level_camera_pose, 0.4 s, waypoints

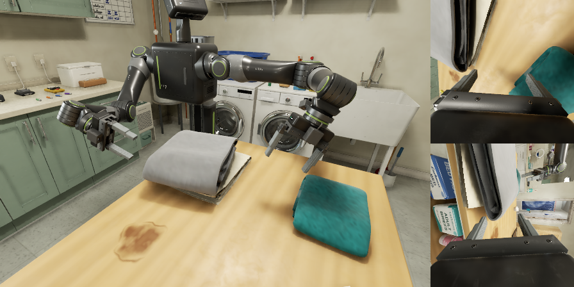R -250 303 555, 88 38 -28, 35 -93 -14, 69. L 207 305 496, -40 92 -3, 92 40 -6, 110. Camera 427, 1 46 89, 100 -2 0
R437576389588538472535407486069 L552576374460592497592540494110

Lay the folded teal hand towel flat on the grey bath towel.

R429582376575537445535407485069 L566577364483597483598519510110
